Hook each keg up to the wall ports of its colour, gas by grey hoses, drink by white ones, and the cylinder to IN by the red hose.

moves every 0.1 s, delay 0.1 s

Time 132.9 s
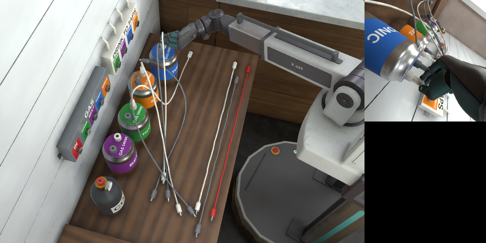C561 R477796508405516526474500403005t513533623i523556621m506550624r492529565l483531557e547776505

Rt505524489i498494497m499497495r500500504l500500506
R499499502t502502498i501507501m500513499r499502510l500501508
Rt502495500i501509502m500518501r500501508l500501508
R500499500t502493500i501508501m500515500
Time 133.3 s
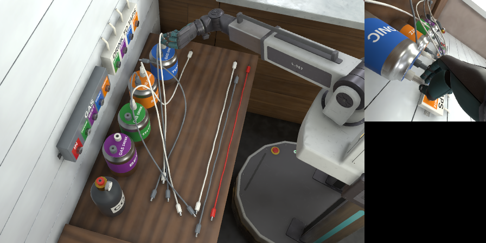C561 R477795509405516526474500403014t514533621i524563623m506561623r492530573l483532564e547776506

Rt502493501m500507500r500501503l500500503
Rt501497500i500501500m500500499r500501503l500500502
Rt500499500l500501502
Rt499501500r500501502l500501504
R501500501t499500500i500501500m500501500
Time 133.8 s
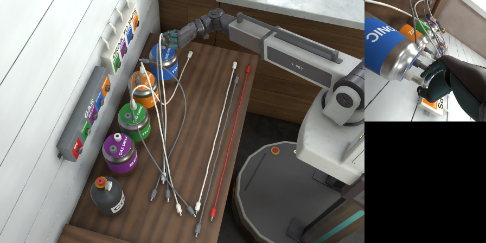C561 R477795508405516526474500403024t515528622i524567623m506567623r492531577l482532568e547775505

R506497499500501500500t500499500i500502500m500502500l500500502
R512494495501501501500l500500501
R519488484507500502500t500499500l500500501
R524483472514498503500
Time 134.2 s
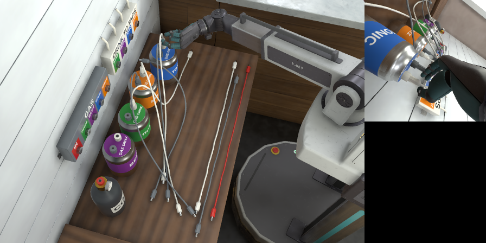C561 R482792505405514527473504404027t515527622i524568623m506569623r492532578l482532570e552773501

R521483464522496504500
R514486463527494505500
R509488465528493505500
R508489467528492505500
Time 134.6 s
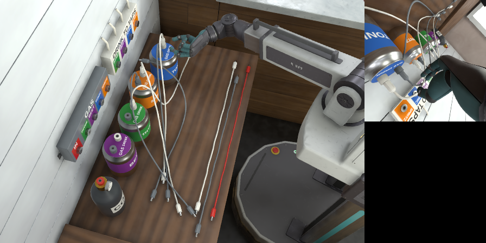C561 R488785490403499522479537409027t515527622i524569623m506569623r492532578l482532570e560765486

R505489467528491506500
R501490469528491506500
R493493472527490506500
R487495476527489506500
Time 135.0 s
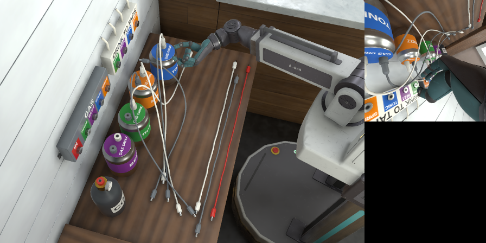C561 R489780475401484505485569430027t515527622i524569623m506569623r492532578l482532570e561760474

R485495477527488507500
R485495475526488507500
R485495472526488507500
R486495470526487508500
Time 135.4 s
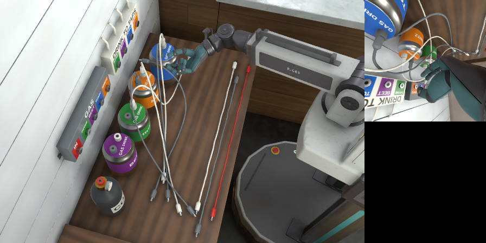C561 R482778463405477481487590459027t515527622i524569623m506569623r492532578l482532570e555757467

R486495467525486508500
R487496466524486508500
R488497463524485509500
R489497461524484509500
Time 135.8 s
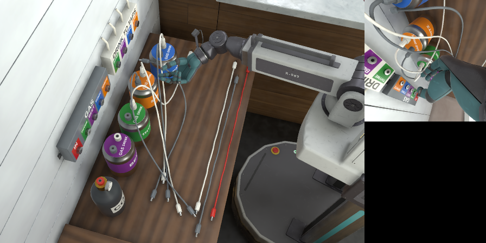C561 R478776449413478456482598488027t515527622i524569623m506569623r492532578l482532570e550756461

R490497459524484509500
R491498457523484510500
R493500455522484510500
R495502453522483510500
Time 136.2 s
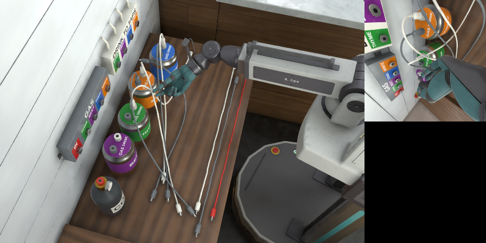C561 R474776427431489429465592519027t515527622i524569623m506569623r492532578l482532570e543753447

R497503452522482510500
R499503451521482510500
R501505451521482510500
R503508451521481511500
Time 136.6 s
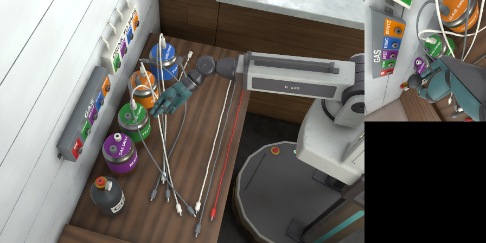C561 R474778405453506412446576535027t515527622i524569623m506569623r492532578l482532570e539752433

R506510451520480511500
R508512451519480511500
R510513452519480511500
R512515453519480511500
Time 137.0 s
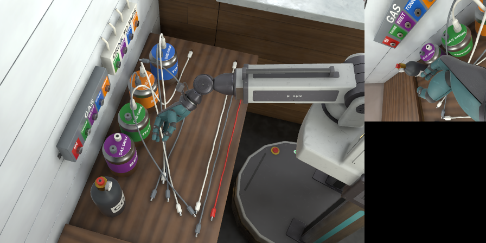C561 R478784383477528407424555535027t515527622i524569623m506569623r492532578l482532570e537754419

R514517456519480511500
R516520459519480511500
R517522462518480512500
R518523464518479512500
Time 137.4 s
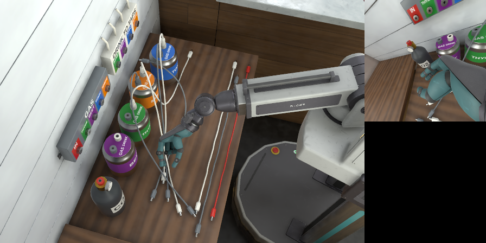C561 R485794365497551414408532523027t515527622i524569623m506569623r492532578l482532570e538757406

R519524468518479512500
R519525471518479512500
R520526475518479512500
R519528477518479512500
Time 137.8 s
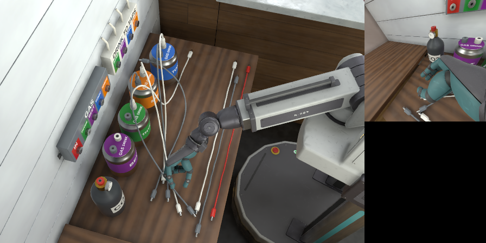C561 R494805353510573433401512499027t515527622i524569623m506569623r492532578l482532570e540761395

R512529479517479512500
R504532479517479512500
R497535479517479512500
R492537480517479512500
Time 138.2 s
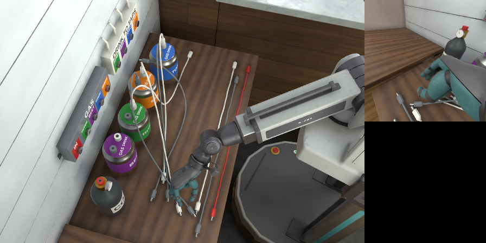C561 R496820344512590458405498469027t515527622i524569623m506569623r492532578l482532570e538769384

R490536482516480512500
R491535484515481511500
R493526488511486508500
R496516493507491505500
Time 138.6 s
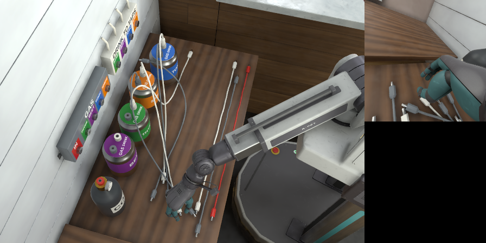C561 R492835337506598481417494444027t515527622i524569623m506569623r492532578l482532570e532779374

R498506498503495502500
hold
hold
R500500501
